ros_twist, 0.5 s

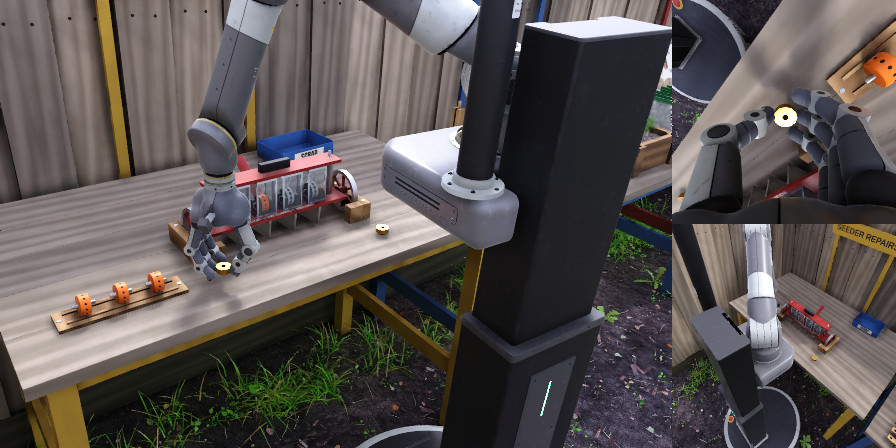R 367 378 53, 0 0 -100, 69 72 0, 25, tips 0 -24 176, 30 18 177, 0 25 179, -30 18 177. Base. Camera -634 756 719, 74 -48 -47, -52 -85 4

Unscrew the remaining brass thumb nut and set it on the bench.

twist: {linear: {x: -0.003, y: 0.002, z: -0.055}, angular: {x: 0.00, y: 0.01, z: -0.13}}
gripper: {position: 0.010}
thumb: {thumb_x: 0.000, thumb_y: 0.000, thumb_z: 0.000}
index: {index_x: 0.000, index_y: 0.000, index_z: 0.000}
middle: {middle_x: 0.000, middle_y: 0.000, middle_z: 0.000}
ring: {ring_x: 0.000, ring_y: 0.000, ring_z: 0.000}
cmd_vel: {linear: {x: 0.000, y: 0.000}, angular: {z: 0.000}}
